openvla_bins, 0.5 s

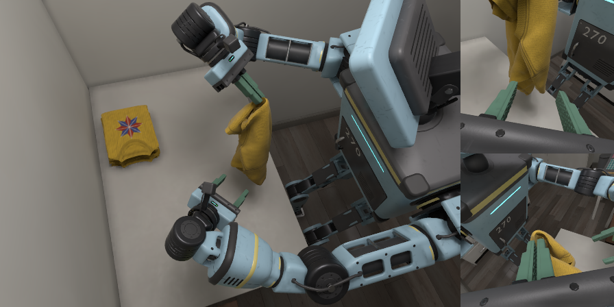R 64 -131 711, 68 66 30, -54 74 -40, 2. L 7 86 784, 48 -42 77, 81 55 -20, 60. Base. Camera 1053, 8 -45 -89

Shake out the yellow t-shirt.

145 126 132 124 125 93 0 150 119 140 134 144 147 139 128 128 128
